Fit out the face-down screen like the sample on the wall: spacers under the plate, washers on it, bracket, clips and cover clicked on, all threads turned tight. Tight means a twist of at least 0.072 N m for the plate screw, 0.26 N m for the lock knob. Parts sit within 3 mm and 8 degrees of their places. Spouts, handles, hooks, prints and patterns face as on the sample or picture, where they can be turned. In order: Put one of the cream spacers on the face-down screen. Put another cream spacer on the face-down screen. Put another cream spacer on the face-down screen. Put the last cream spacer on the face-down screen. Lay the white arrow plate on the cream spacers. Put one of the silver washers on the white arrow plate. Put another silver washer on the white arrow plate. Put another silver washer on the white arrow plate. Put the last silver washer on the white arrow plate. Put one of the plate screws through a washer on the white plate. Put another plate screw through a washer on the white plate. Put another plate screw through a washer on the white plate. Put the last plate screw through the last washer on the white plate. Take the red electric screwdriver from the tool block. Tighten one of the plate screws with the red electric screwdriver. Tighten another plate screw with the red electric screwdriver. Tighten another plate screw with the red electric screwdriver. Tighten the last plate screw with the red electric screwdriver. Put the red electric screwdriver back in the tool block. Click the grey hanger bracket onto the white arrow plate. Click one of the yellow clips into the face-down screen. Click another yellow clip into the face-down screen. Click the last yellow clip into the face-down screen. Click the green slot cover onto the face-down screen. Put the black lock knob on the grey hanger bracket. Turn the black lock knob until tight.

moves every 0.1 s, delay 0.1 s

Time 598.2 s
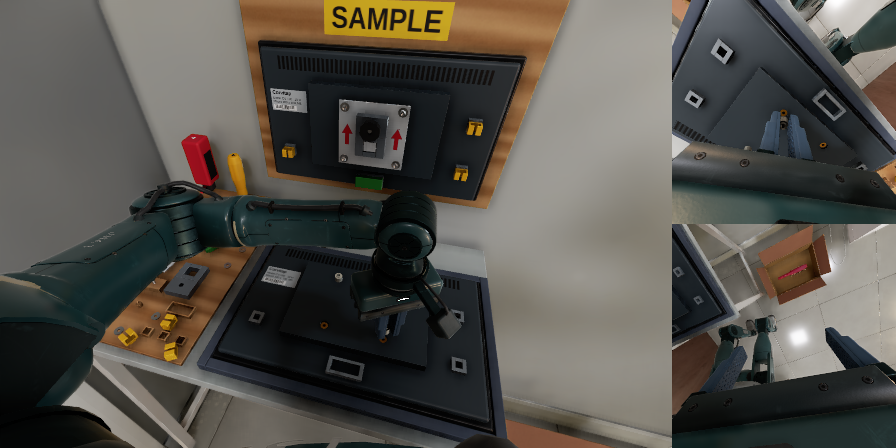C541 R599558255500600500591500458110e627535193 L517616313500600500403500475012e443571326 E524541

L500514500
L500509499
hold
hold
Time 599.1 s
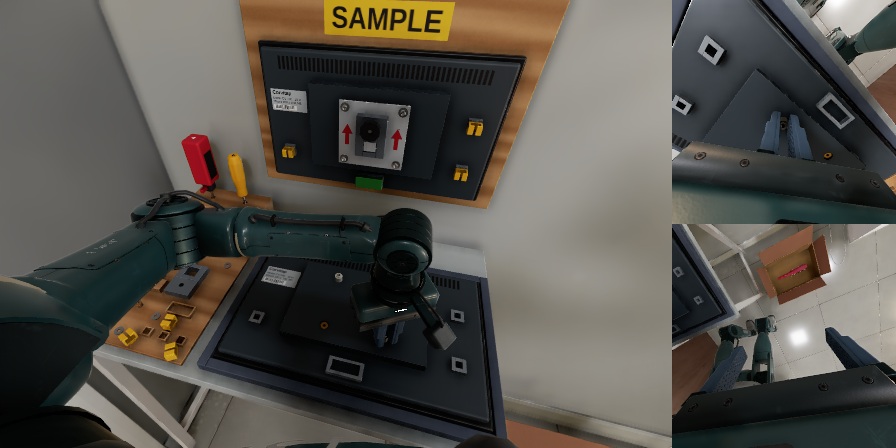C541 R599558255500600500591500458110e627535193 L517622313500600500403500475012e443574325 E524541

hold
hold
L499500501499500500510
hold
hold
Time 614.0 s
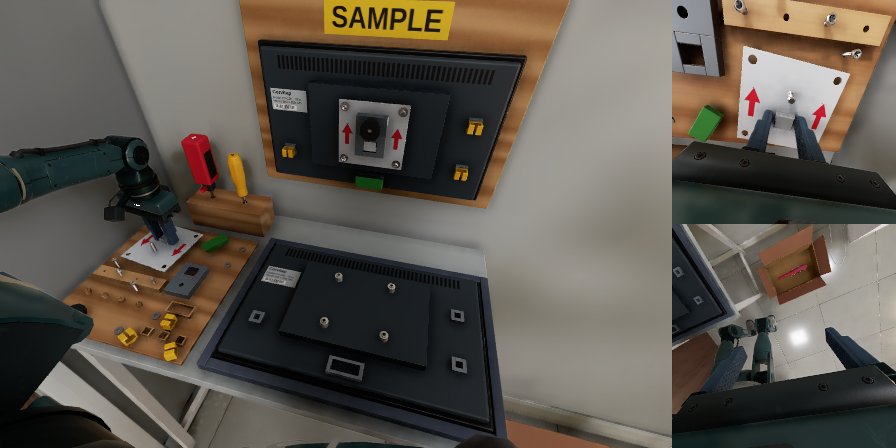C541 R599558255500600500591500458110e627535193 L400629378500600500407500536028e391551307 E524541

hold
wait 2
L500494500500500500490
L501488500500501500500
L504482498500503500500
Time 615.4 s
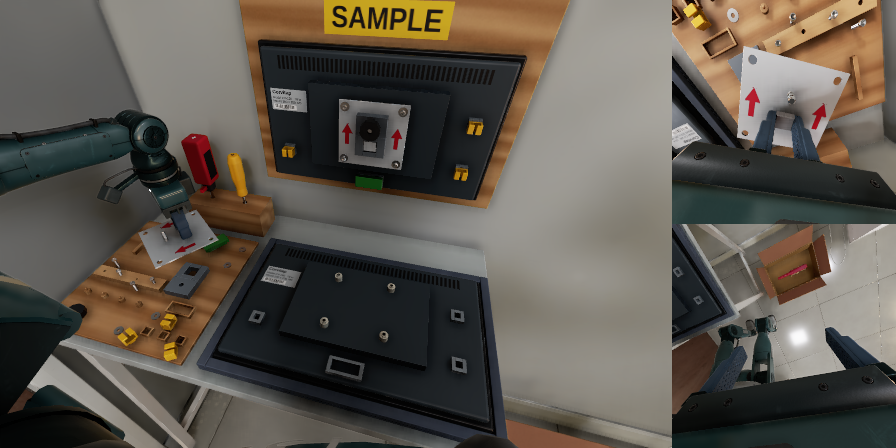C541 R599558255500600500591500458110e627535193 L420613367500600501442499582023e385546301 E524541

L539492478500533500500e503496505
L540492478500533500500
L540493479500532499500
L540495479499532500500
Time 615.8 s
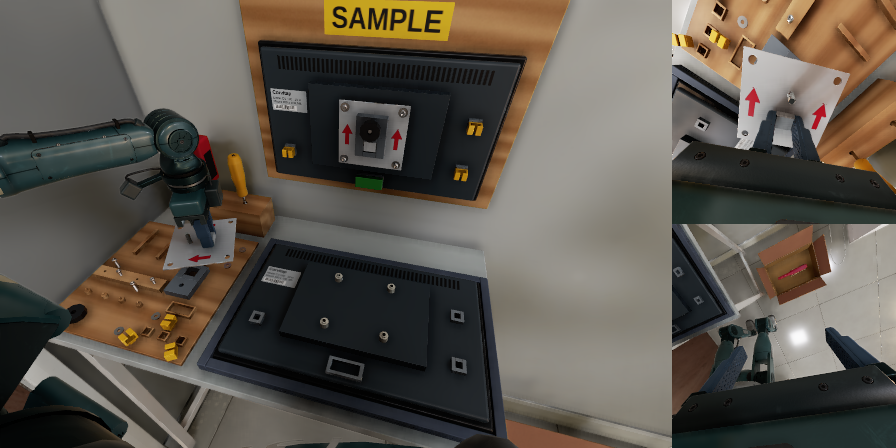C541 R599558255500600500591500458110e627535193 L437609357499600501488499599023e387545303 E524541

L539495478499533500500
L539496478500533500500
L540496478500533499500
L540497478500533499500
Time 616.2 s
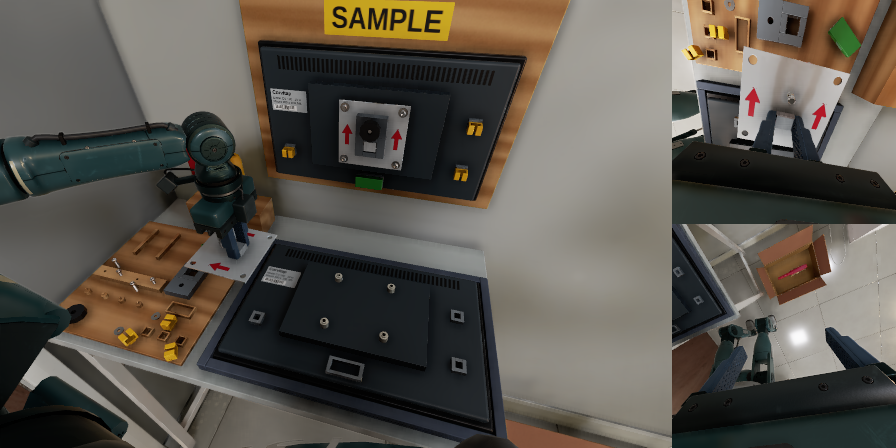C541 R599558255500600500591500458110e627535193 L454607348500600500536500593023e391546308 E524541

L540497478500533500500e522501519
L540498478500533500500e525500520
L540499478500532500500e527500520
L540500478499532500500
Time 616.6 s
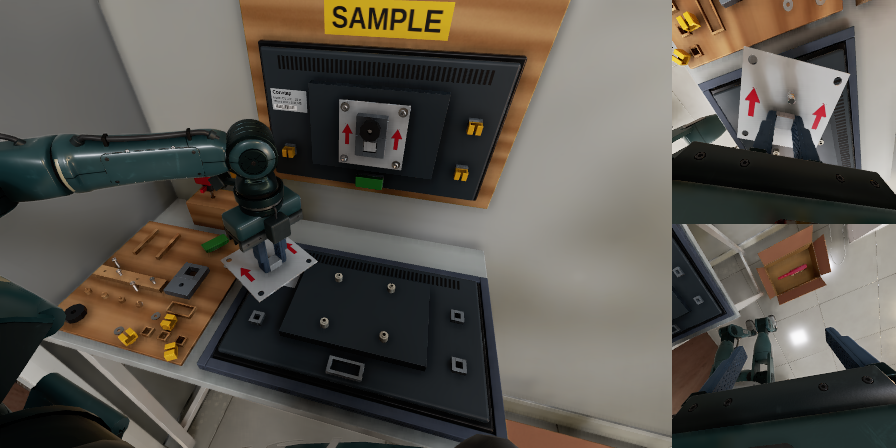C541 R599558255500600500591500458110e627535193 L472606339500600500576500565023e400547316 E524541

L540501478500533500500
L540503478500533499500
L540505478500533499500
L539507480500532500500
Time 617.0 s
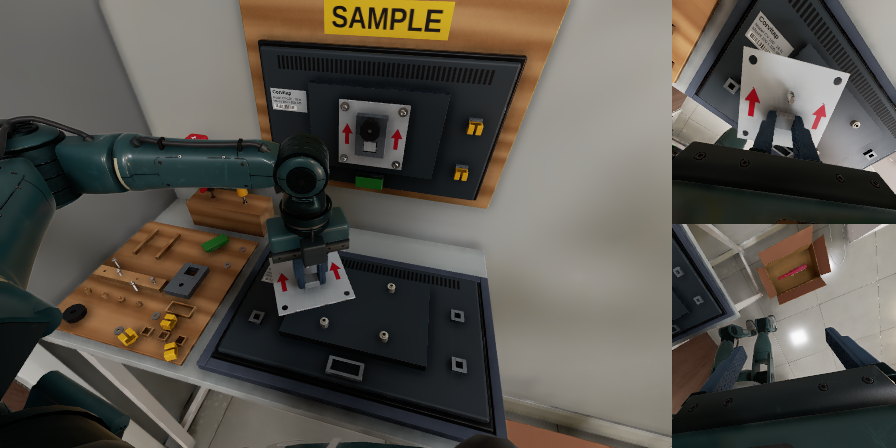C541 R599558255500600500591500458110e627535193 L489607329500600500598500521023e414549324 E524541

L536510481500530500500
L527513485500522499500
L516514491500512499500
L506509496500505500500
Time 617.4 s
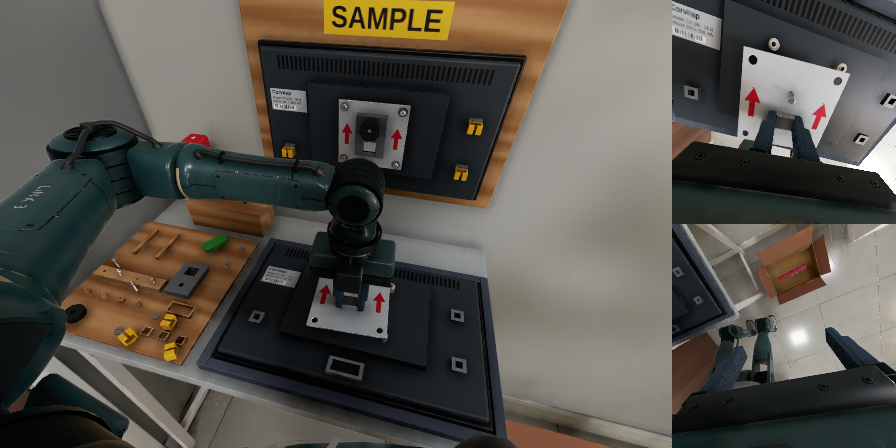C541 R599558255500600500591500458110e627535193 L504611321500600500598500480023e429552329 E524541

L502503499
hold
hold
hold
hold
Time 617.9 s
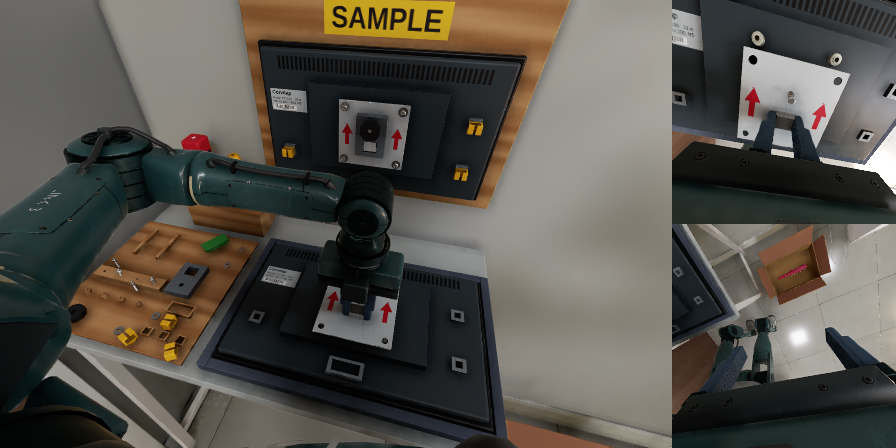C541 R599558255500600500591500458110e627535193 L505614320500600500597500475023e431553329 E524541

hold
L499499500
hold
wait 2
L501502507
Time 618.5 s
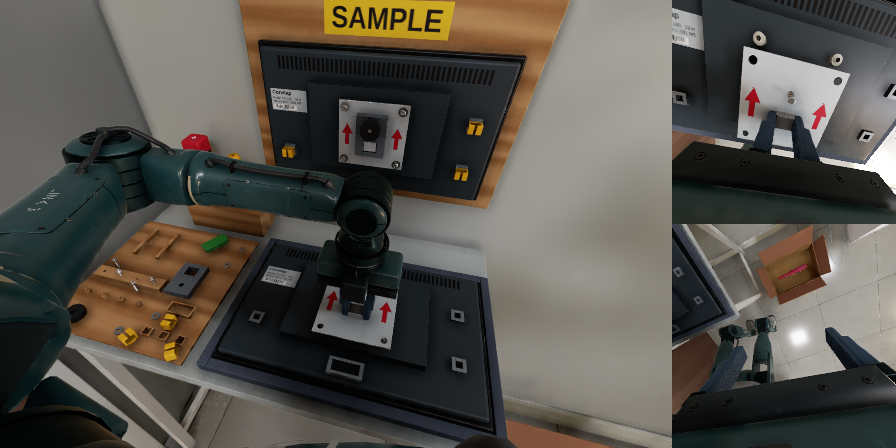C541 R599558255500600500591500458110e627535193 L505614320500600500597500475023e431553329 E524541

L503505514
L503509514
L503510510
L501508505500501500500
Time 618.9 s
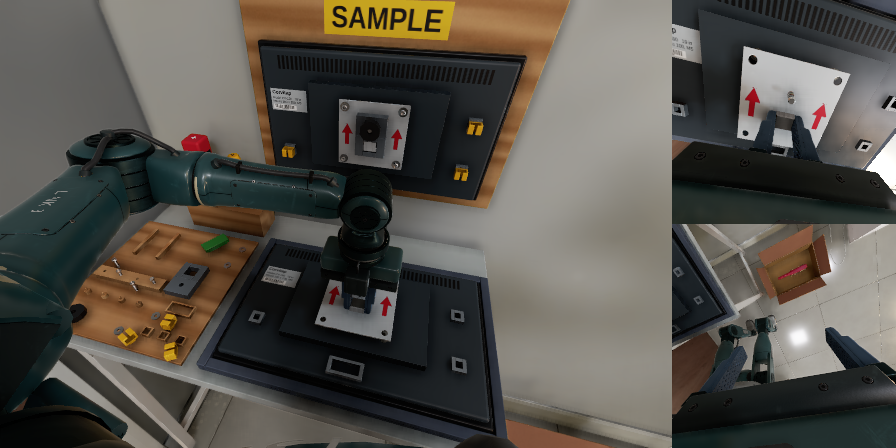C541 R599558255500600500591500458110e627535193 L506616325500600500597501475023e432554329 E524541

L500504502
L500503501
L500503500e500499500
L500502500e500499500
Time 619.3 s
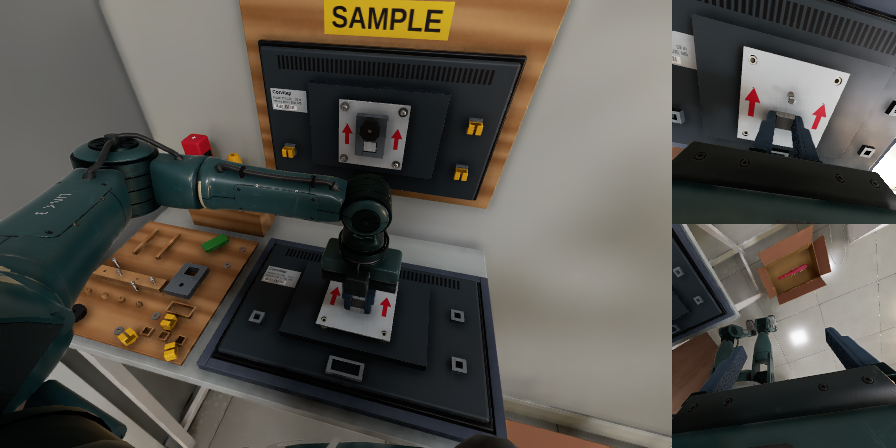C541 R599558255500600500591500458110e627535193 L506619326499600500597501474023e432555329 E524541

Le499500500
hold
hold
hold
L500500499
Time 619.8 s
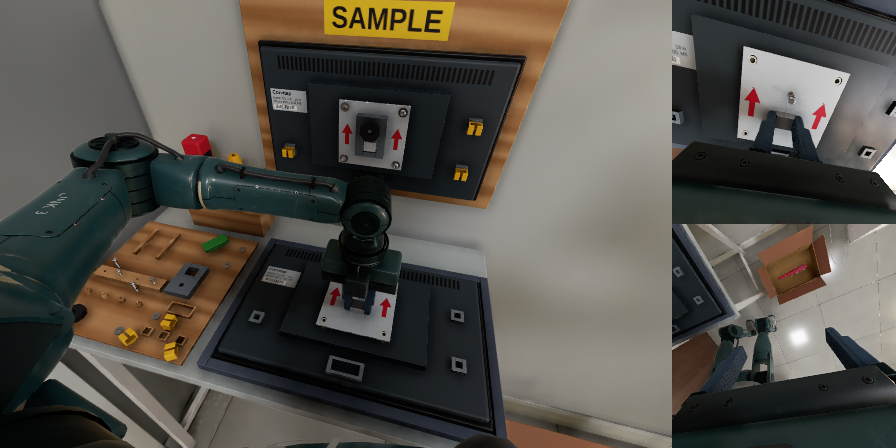C541 R599558255500600500591500458110e627535193 L506619326500600501597501474023e432555329 E524541

L501500499499500500511
hold
hold
hold
hold
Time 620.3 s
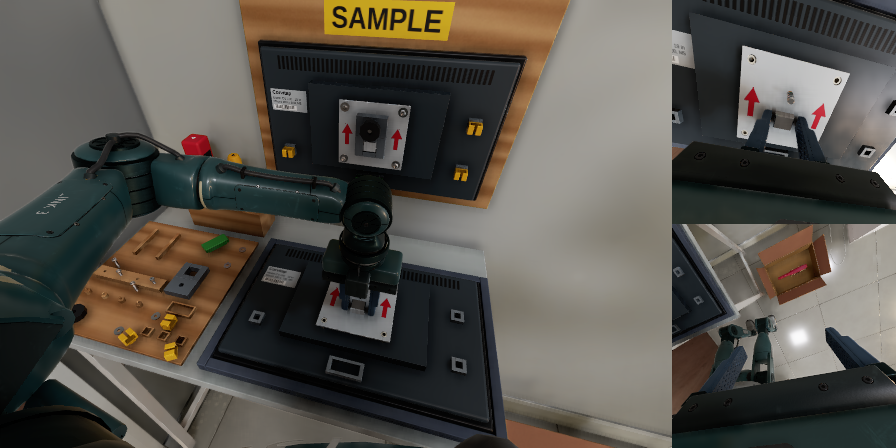C541 R599558255500600500591500458110e627535193 L507619326500600500597500474034e432555329 E524541

hold
L500494500
L499488500500499500500
L497485501500496500500
L492487504500490500490
L483489509500478500500
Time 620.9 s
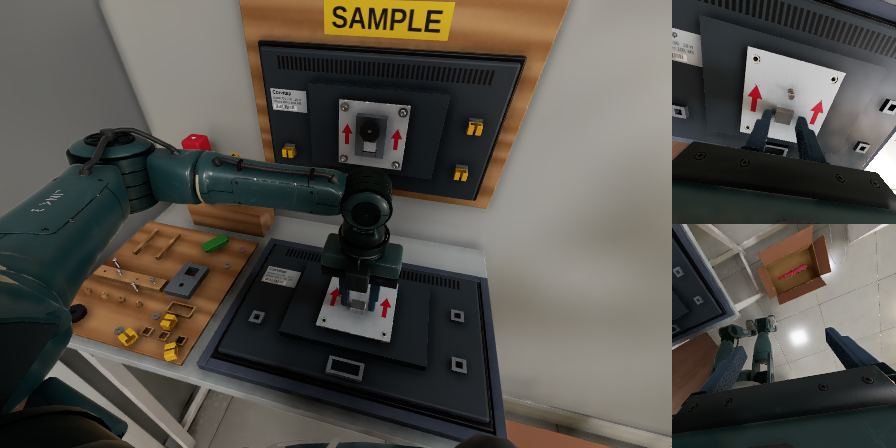C541 R599558255500600500591500458110e627535193 L506615326500600500597500477034e432553329 E524541

L474490514500466500500e473492494
L467492517500459500500
L465495518500455500500
L465498518500454501500
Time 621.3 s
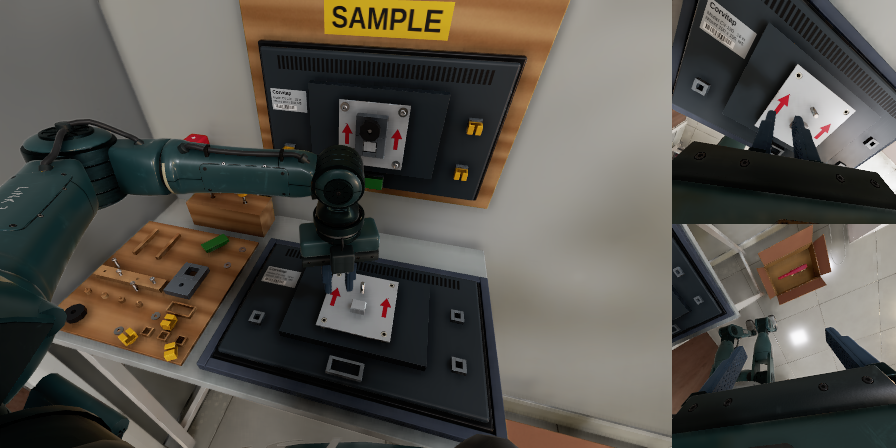C541 R599558255500600500591500458110e627535193 L496610331500600500598500521024e421550327 E524541

L464499519500454501500
L464500519500454500500
L464502519500454500500
L465503519500454501500e477495486
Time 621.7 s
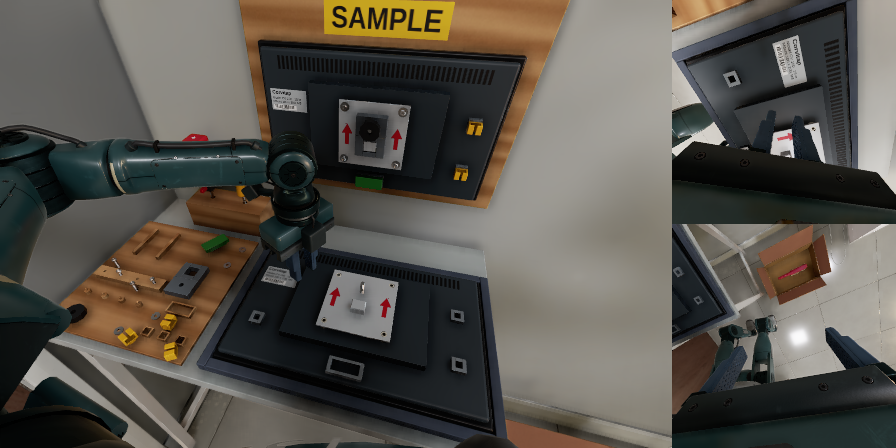C541 R599558255500600500591500458110e627535193 L481610339500600500563500578024e408550321 E524541

L466503519500454501500
L465504519500454500500
L464506519500454500500
L465507519500454500500
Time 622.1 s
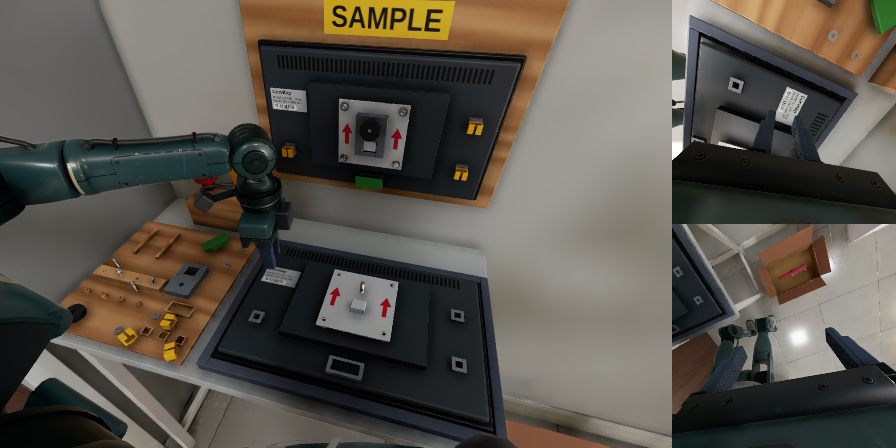C541 R599558255500600500591500458110e627535193 L466611347500600500499500600024e398549314 E524541

L465508518500454500500
L465509518500454501500
L466512518500455501500
L468516518500458500500e494498494
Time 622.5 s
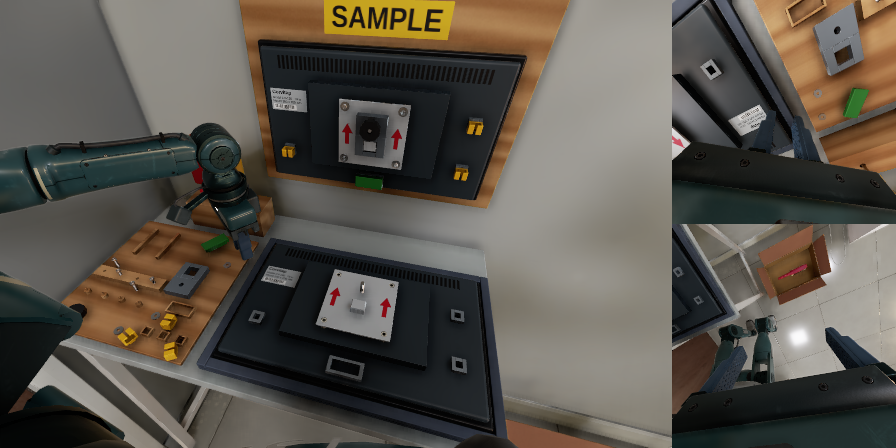C541 R599558255500600500591500458110e627535193 L450614355500600500436500577024e392549309 E524541

L471518515500463500500
L480518511500474500500
L490516505500487500500
L497510502500495500500
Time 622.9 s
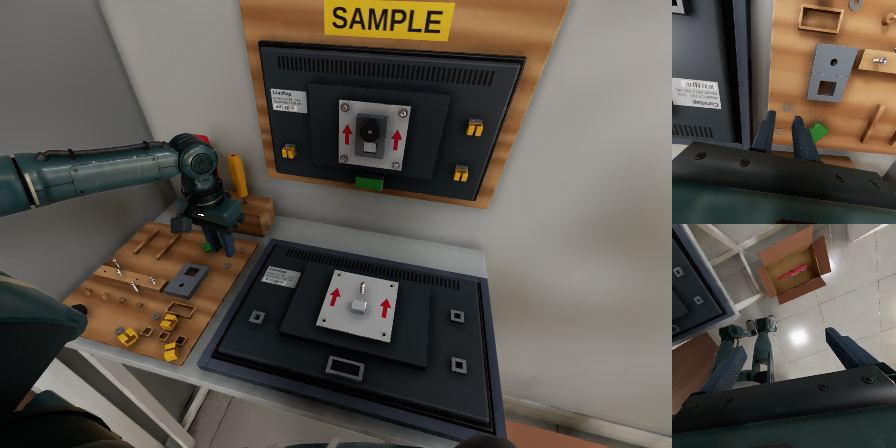C541 R599558255500600500591500458110e627535193 L438622362500600500406500534024e390549307 E524541

hold
L500500500
hold
hold
L501507500
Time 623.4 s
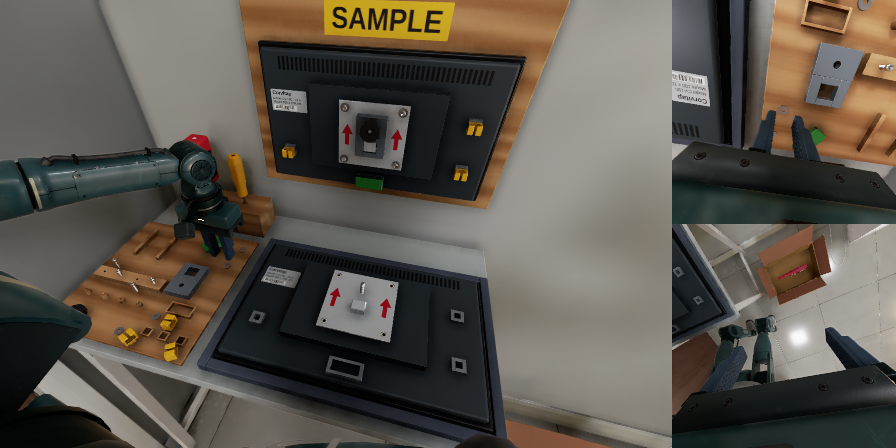C541 R599558255500600500591500458110e627535193 L437625362500600500405500530024e391550307 E524541

L501515500
L500518500
L500516500
L500512500
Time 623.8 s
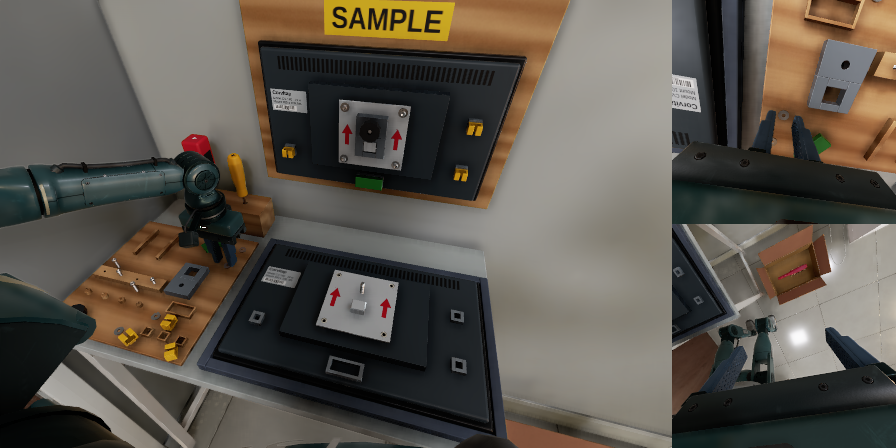C541 R599558255500600500591500458110e627535193 L438630362500600500405500530024e391552307 E524541

L500508500
hold
hold
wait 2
L500500500500500500489
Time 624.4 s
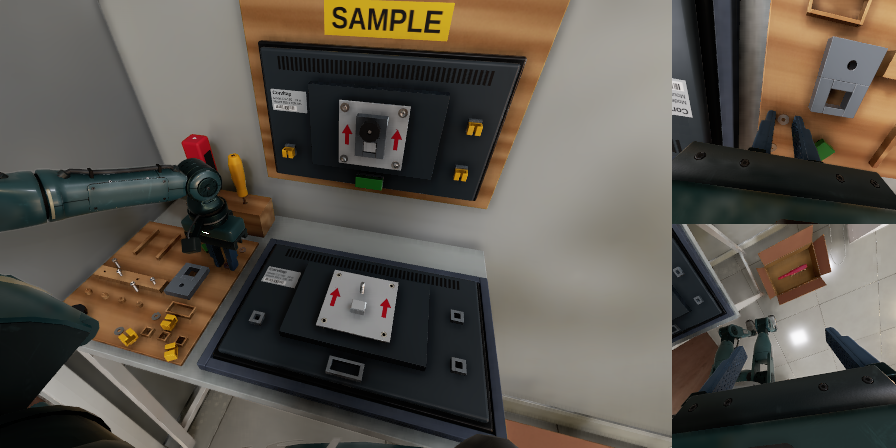C541 R599558255500600500591500458110e627535193 L438633362500600500405500530024e392553308 E524541

L500499500
hold
hold
hold
L500500500
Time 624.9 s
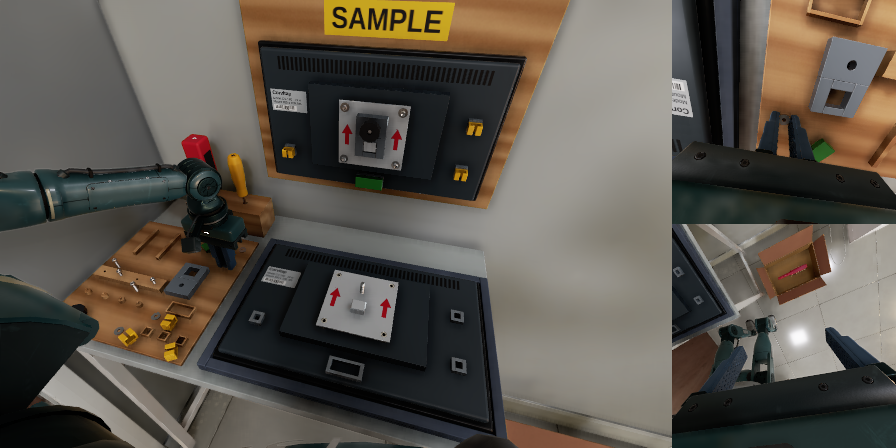C541 R599558255500600500591500458110e627535193 L438633362500600500405500530014e392553308 E524541

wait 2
L500498500
L501495499
L503488499
L509481497
L526472493
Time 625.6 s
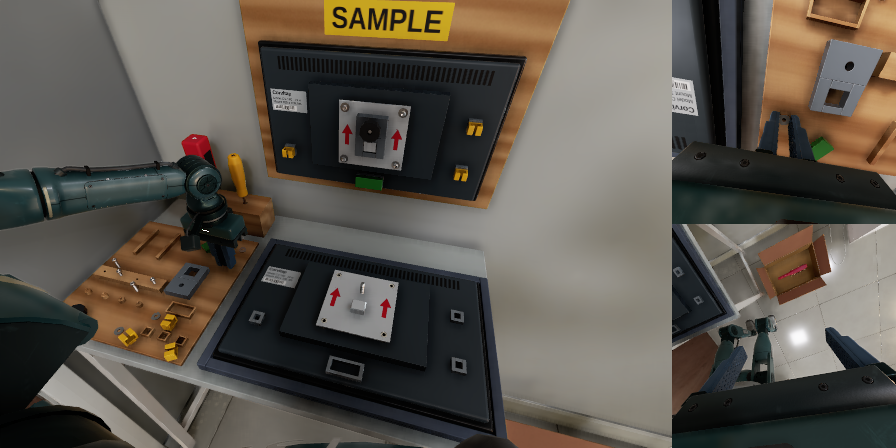C541 R599558255500600500591500458110e627535193 L438630362500600500405500530014e392552308 E524541

L544467488
L557469484e520497519
L562473483e528498524
L564478482e534500526
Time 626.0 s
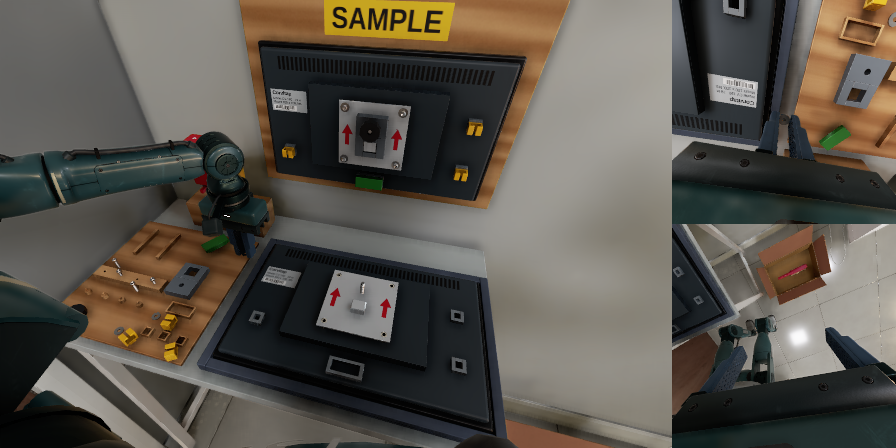C541 R599558255500600500591500458110e627535193 L455617357500600500405500530014e396550312 E524541

L565482482e539501526
L566485481e546501526
L566488481e551501524
L567492481
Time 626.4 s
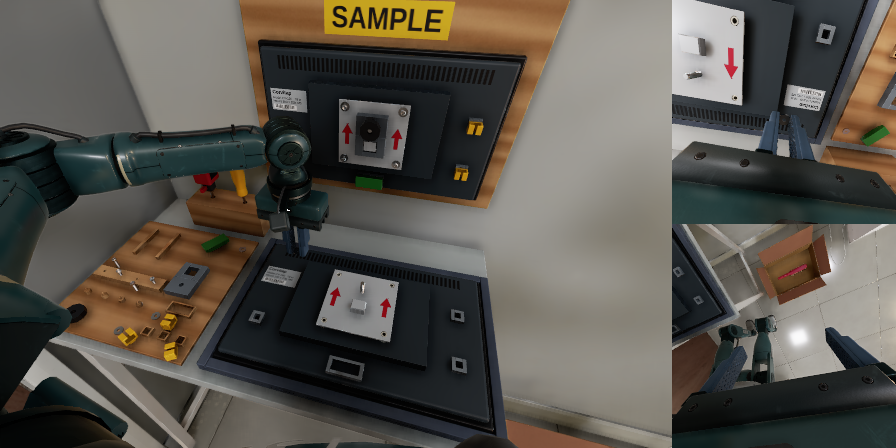C541 R599558255500600500591500458110e627535193 L483609350500600500405500530014e412550323 E524541

L567495482500500500500
L565501482
L558507484
L539513488
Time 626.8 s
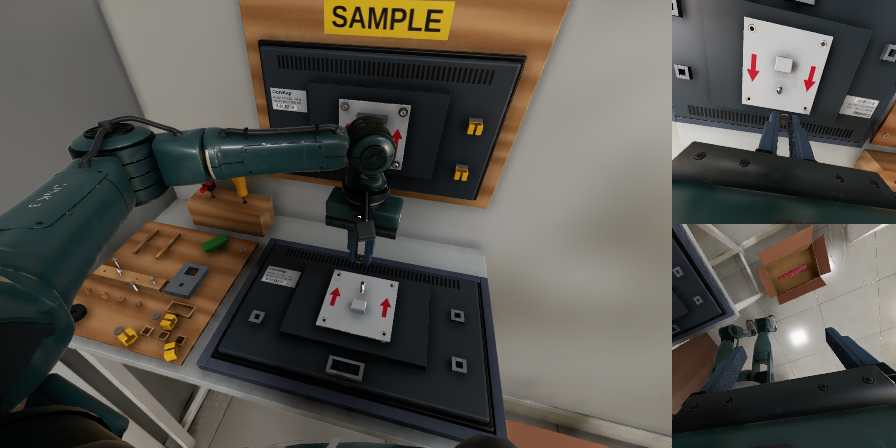C541 R599558255500600500591500458110e627535193 L514607341499600500405499530014e443553331 E524541

L520515494e519504500
L507511498
hold
hold
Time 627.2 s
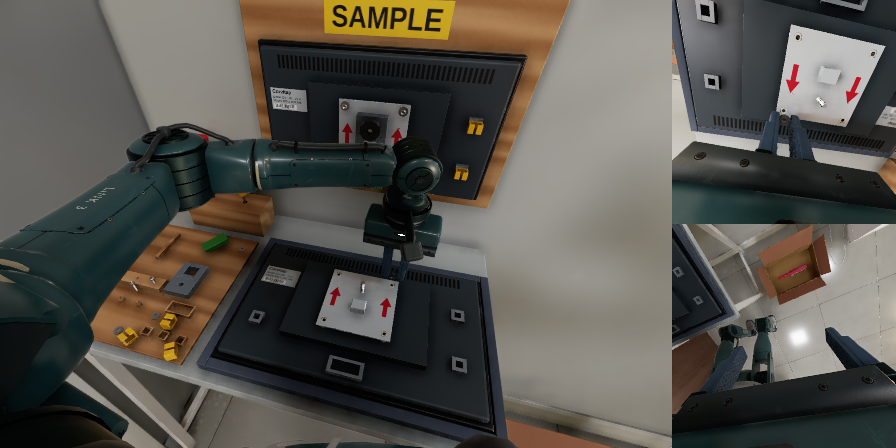C541 R599558255500600500591500458110e627535193 L522612338499600500405499530014e448554330 E524541

hold
hold
L500505500
L500510500
L499513500
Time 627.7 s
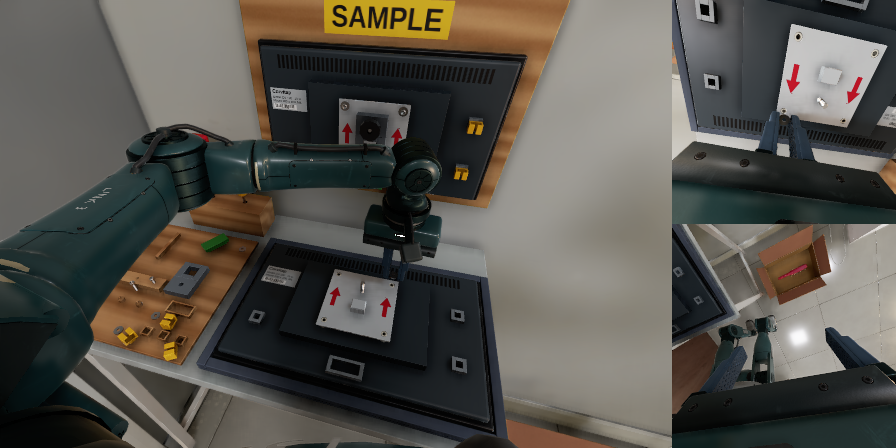C541 R599557255500600500591500458110e627535193 L522612338500600500405500530014e448554330 E524541

L499513500
L500511500
L500506500500500500508
L500503500
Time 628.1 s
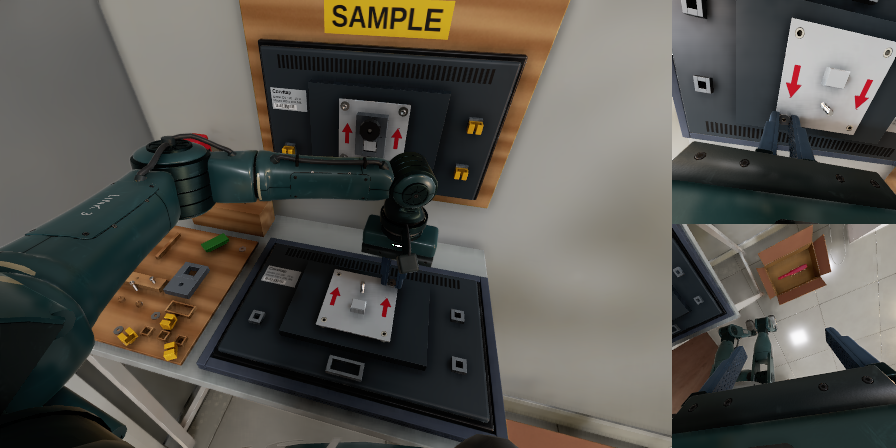C541 R599557255500600500591500458110e627535193 L522618338500600500405500530014e448557330 E524541

hold
hold
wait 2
L500497500
L499494500
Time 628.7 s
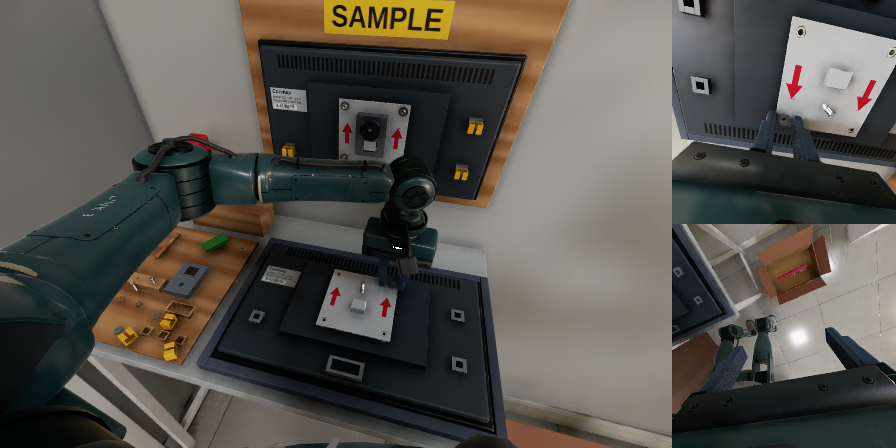C541 R599558255500600500591500458110e627535193 L522618338500600500405500530022e448557330 E524541

L495490502
L488487505
L471486513
L454488521
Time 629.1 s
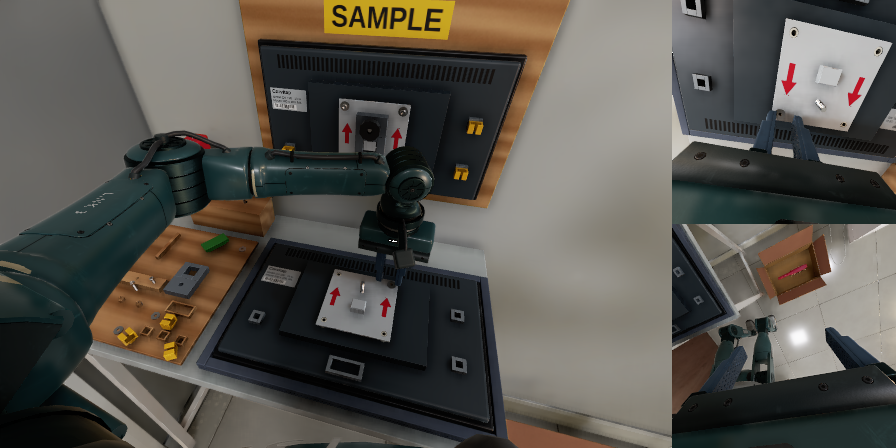C541 R599558255500600500591500458110e627535193 L518614340500600500405500530022e442555330 E524541

L444492526e451491494
L441496527500500500503e450491490
L439498528e452492487
L439501527
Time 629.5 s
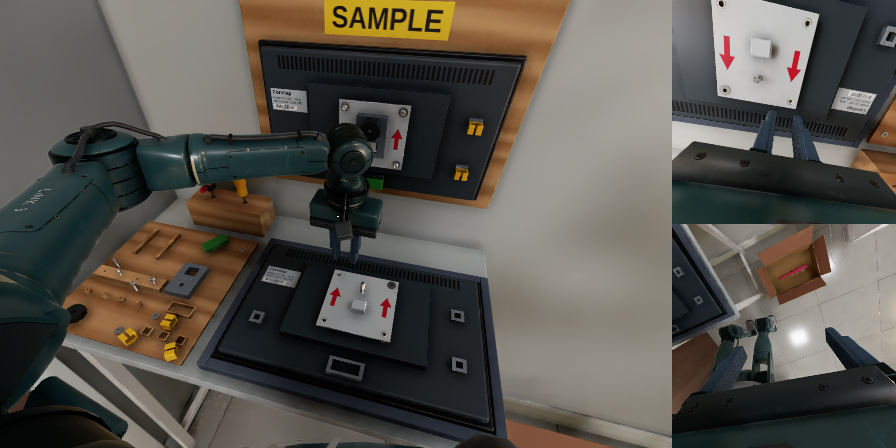C541 R599558255500600500591500458110e627535193 L498611349500600500405500530025e426552328 E524541

L439504528
L439506528
L439508528
L440512527500500500500
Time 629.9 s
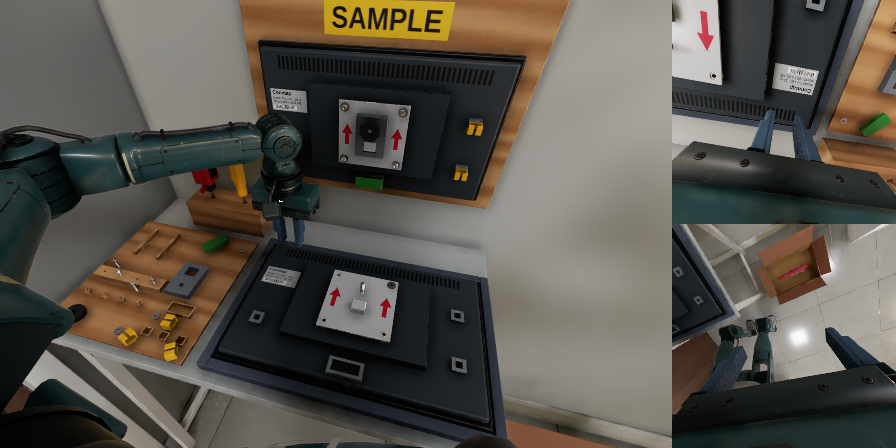C541 R599558255500600500591500458110e627535193 L468613363500600500405500530025e405551319 E524541

L444517525
L450521523e487500490
L467521515
L483518508
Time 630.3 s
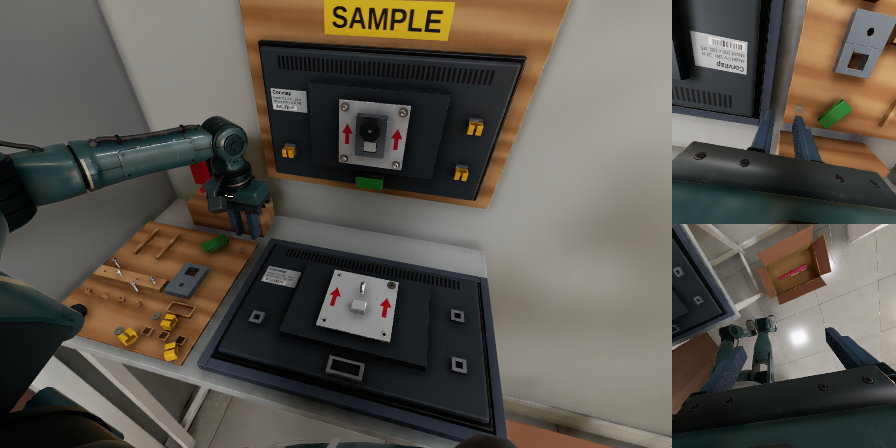C541 R599558255500600500591500458110e627535193 L448619372500600500405500530025e400551315 E524541

L495511503
L499504501
hold
hold
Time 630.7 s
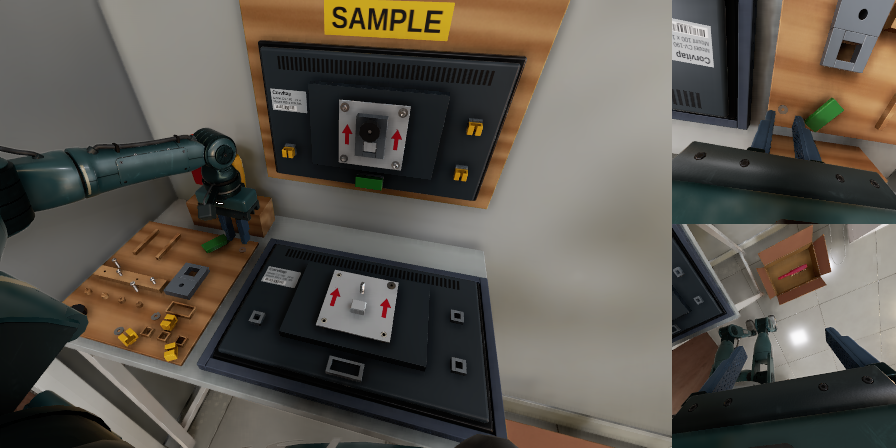C541 R599558255500600500591500458110e627535193 L443624374500600500405500530025e400553315 E524541

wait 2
L501508500
L501516499
L501518499
L500516500
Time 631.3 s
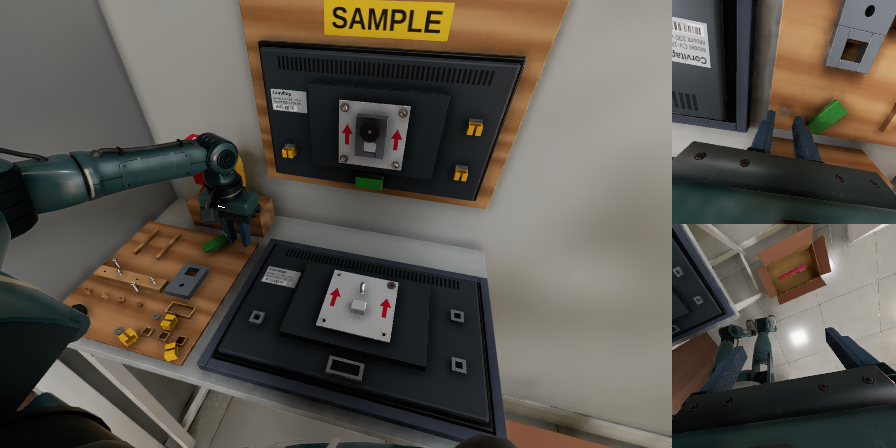C541 R599558255500600500591500458110e627535193 L443628374500600500405500530025e401554315 E524541

L500512500
L500508500
hold
hold
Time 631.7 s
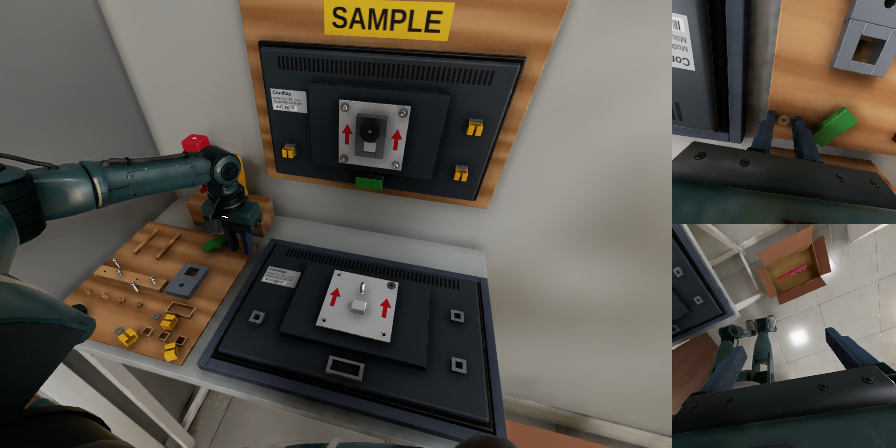C541 R599558255500600500591500458110e627535193 L443633374500600500405500530025e402556316 E524541

hold
L500500500
L500500500500500500488
L500499500
hold
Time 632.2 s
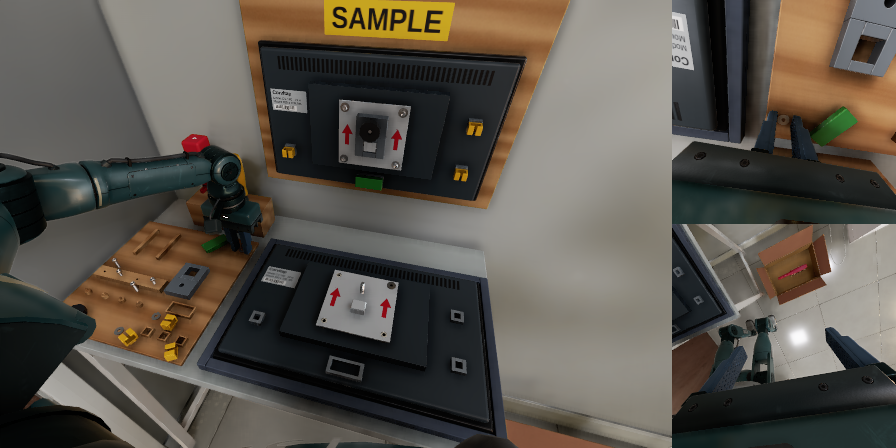C541 R599558255500600500591500458110e627535193 L443633374500600500405500530015e402556315 E524541

hold
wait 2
L500498500
L501495500
L504489498
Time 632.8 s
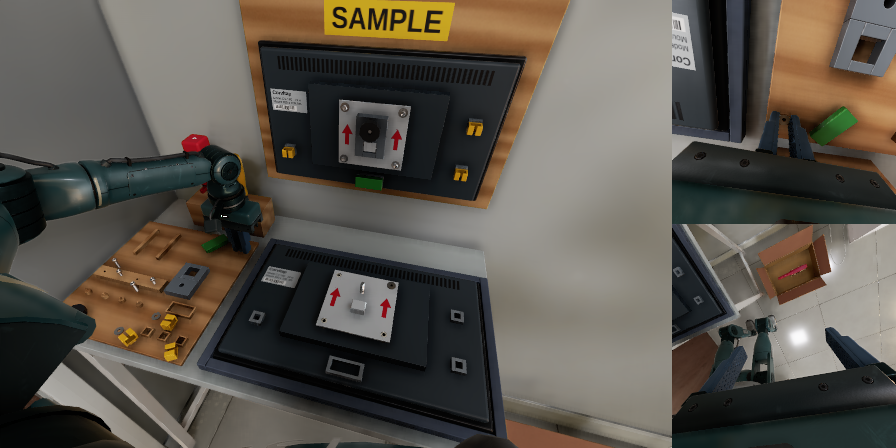C541 R599558255500600500591500458110e627535193 L443632374500600500405500530015e401556315 E524541

L511482493
L528475484
L544471476
L554472472e512492510
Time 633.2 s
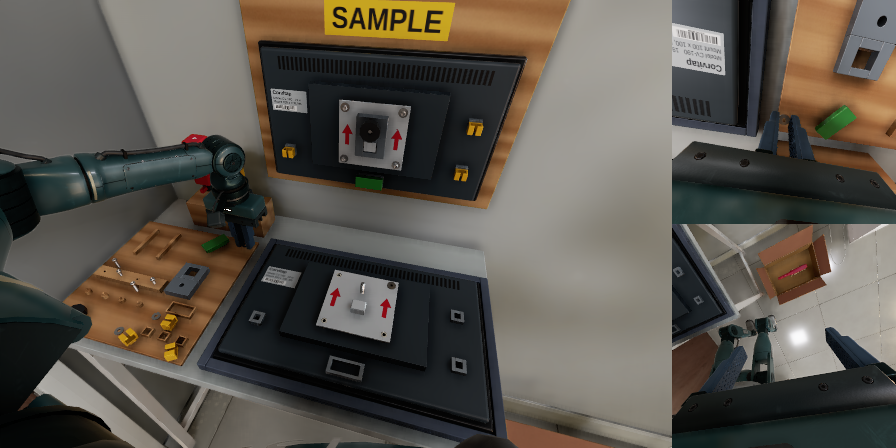C541 R599558255500600500591500458110e627535193 L449625370500600500405500530015e401554315 E524541

L559475469
L560478467
L561482467
L559488468
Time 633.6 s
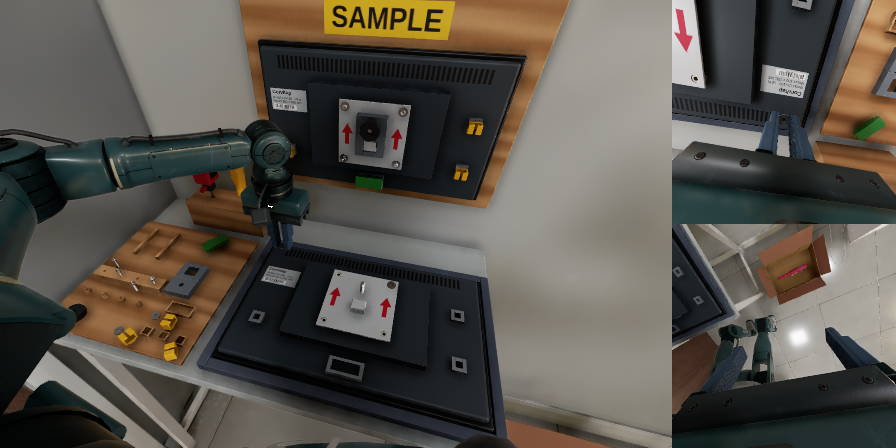C541 R599558255500600500591500458110e627535193 L473614358500600501405500530015e408551321 E524541

L555493470e538500516
L539500478
L522506488
L509507495
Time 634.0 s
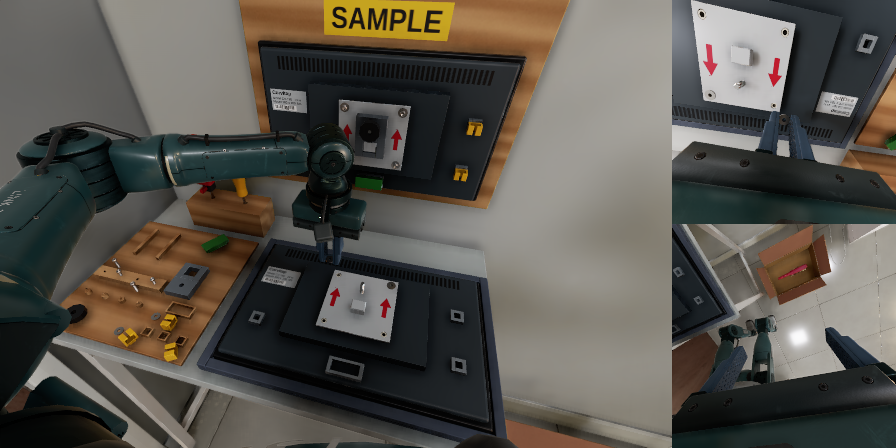C541 R599558255500600500591500458110e627535193 L495611346500600501405500530015e423552327 E524541

hold
hold
hold
hold
L500506500
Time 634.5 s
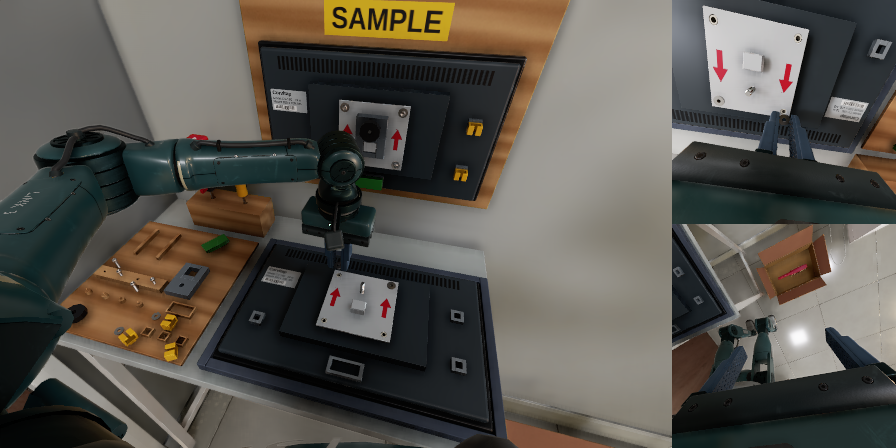C541 R599558255500600500591500458110e627535193 L498612344500600500405500530015e425553327 E524541

L500511501
L500514501
L501513500
L500510500
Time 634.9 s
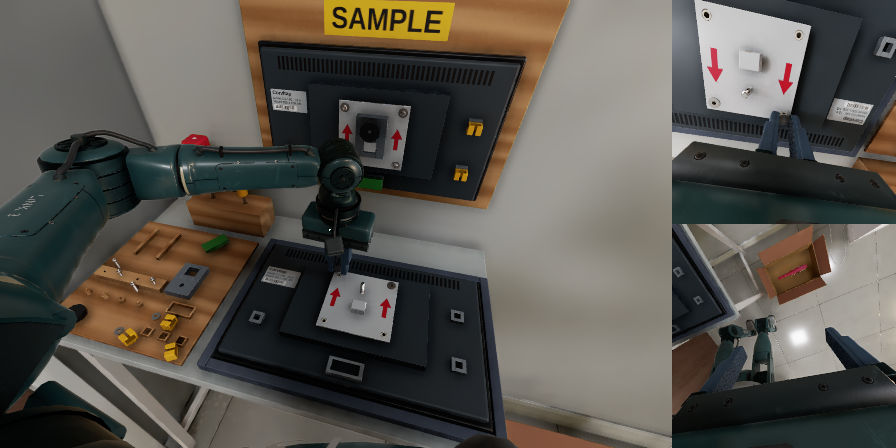C541 R599558255500600500591500458110e627535193 L498616345500600500405500530015e425555327 E524541

L500506500500500500507
hold
hold
hold
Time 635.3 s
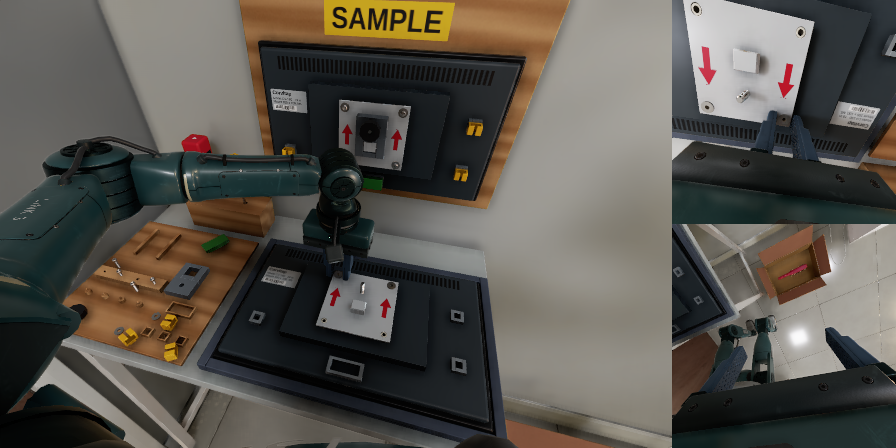C541 R599558255500600500591500458110e627535193 L498619345500600500405500530022e425556327 E524541

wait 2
L500497500
L499494500
L495490499
L487487498500501500500
